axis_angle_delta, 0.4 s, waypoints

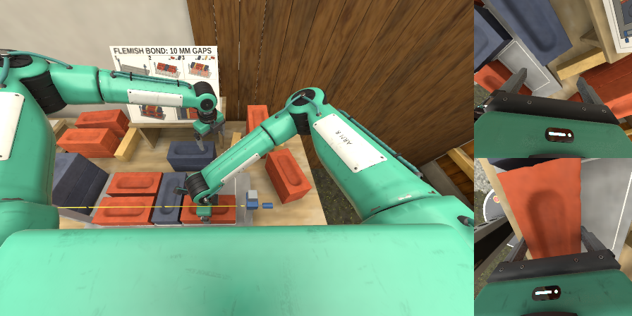R 320 110 84, 0 1 -100, 100 -1 0, 102. L 566 98 221, 0 0 -100, 70 -71 0, 105. Base. Head -1 56. Camera 128 1 735, 56 -1 -83, -1 -100 0

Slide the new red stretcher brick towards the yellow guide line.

right position: -1.0 0.0 0.2; rotation: -0.13 0.00 0.99 0.4; gripper: 11.0
left position: 0.0 0.0 0.0
base: 0.0 0.0 0.0
